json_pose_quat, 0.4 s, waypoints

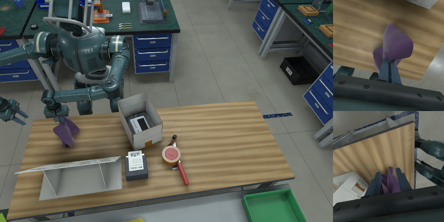R 425 -286 171, -5 33 -94, -99 -10 2, 37. L 420 -83 156, 1 -3 -100, 20 -98 3, 3. Base. Camera 1103 461 1167, -61 4 -79, -1 100 5
{"right": {"position": [0.425, -0.286, 0.171], "rotation": [0.108, -0.730, 0.662, 0.132], "gripper": 0.037}, "left": {"position": [0.420, -0.083, 0.156], "rotation": [0.016, 0.995, 0.101, 0.002], "gripper": 0.003}, "base": [0.000, 0.000, 0.000]}

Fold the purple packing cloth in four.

{"left": {"position": [0.411, -0.056, 0.135], "rotation": [0.032, 0.994, 0.101, -0.001], "gripper": 0.000}}
